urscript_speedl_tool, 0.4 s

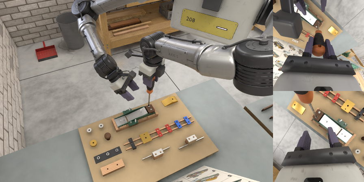R -17 670 558, 63 74 -23, -35 1 -94, 52. L 59 564 536, -1 100 1, 64 0 77, 31. Base. Camera 808, 0 76 65, 100 0 0

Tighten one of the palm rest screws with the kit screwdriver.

speedl(in_tool([0.000, 0.000, 0.000, 0.00, 0.00, 0.00]), a=5) # right
rq_move(113) # right
speedl(in_tool([0.000, 0.000, -0.021, 0.00, 0.01, -0.11]), a=5) # left
rq_move(255) # left
set_base([0.000, 0.000, 0.000])
